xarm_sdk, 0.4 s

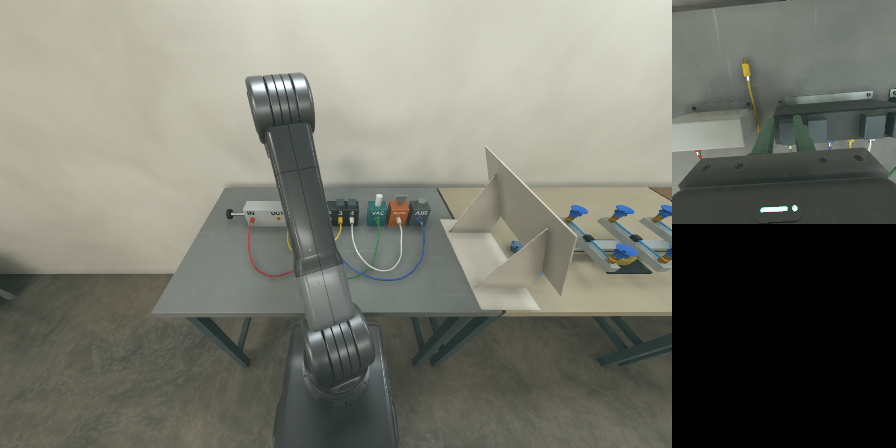R 663 134 153, 17 0 -99, 1 -100 1, 26. Base. Head 0 45. Camera -86 1 707, 71 0 -71, 0 -100 0
arm.set_servo_cartesian([663.0, 133.7, 152.5, 179.7, -9.8, 0.7])
arm.set_gripper_position(198)
base.move(0.0, 0.0, 0.0)
head.move(0.0, 44.8)

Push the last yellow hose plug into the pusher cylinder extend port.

arm.set_servo_cartesian([730.2, 214.4, 126.3, 180.1, -9.8, 1.0])
base.move(-0.1, 0.0, 0.0)
